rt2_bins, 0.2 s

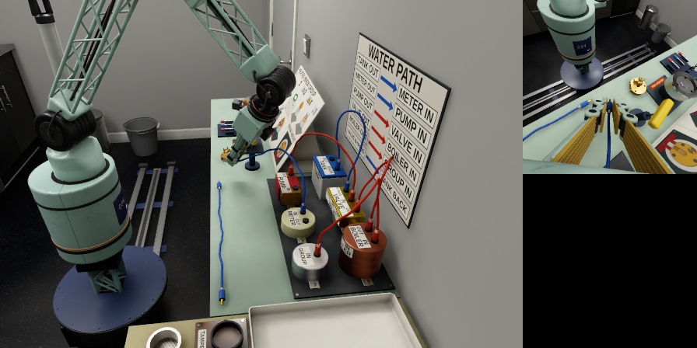R 586 -135 89, -35 39 -85, 65 75 8, 13. Camera 554 -1172 701, 10 83 -55, 99 -12 0

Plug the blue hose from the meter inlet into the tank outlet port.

0 148 123 143 119 103 137 255
